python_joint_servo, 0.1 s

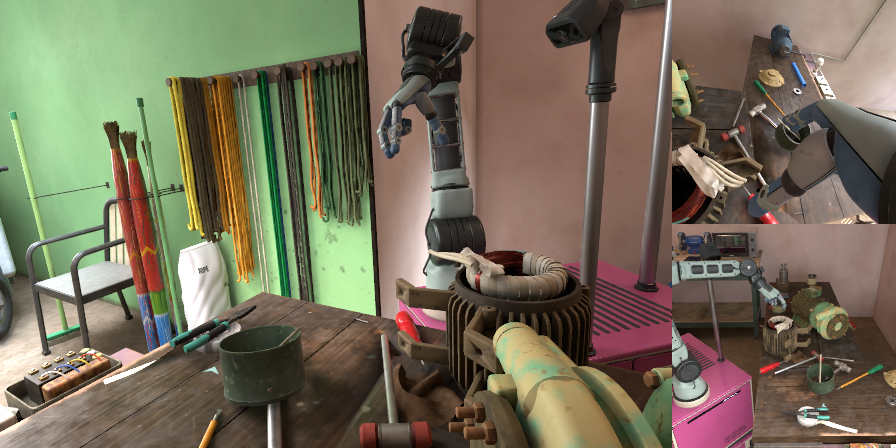R joints -81 -15 -17 108 -23 51 64, 515 321 367, -14 32 -94, 97 25 -5, 81, tips 12 -11 103, 20 89 104, 6 89 105, -8 34 55, -18 33 50. Camera 780 979 419, -18 -95 -24, -98 20 -7
arm.servo_j([-1.407, -0.259, -0.294, 1.888, -0.403, 0.895, 1.126])
arm.gripper.move(0.081)
arm.move_thumb(0.012, -0.011, 0.103)
arm.move_index(0.020, 0.089, 0.104)
arm.move_middle(0.006, 0.089, 0.105)
arm.move_ring(-0.008, 0.034, 0.055)
arm.move_little(-0.018, 0.033, 0.050)

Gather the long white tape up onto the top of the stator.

finish()
